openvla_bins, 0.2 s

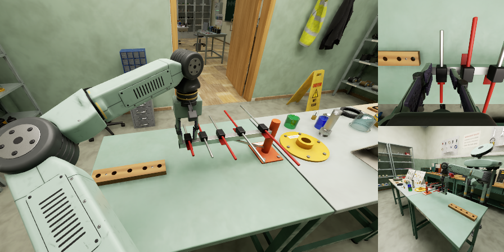R -5 34 570, 0 81 58, 98 -13 17, 40. Base. Camera 1295, 0 -81 -58

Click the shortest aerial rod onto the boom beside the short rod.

128 126 127 127 128 129 86 128 128 128
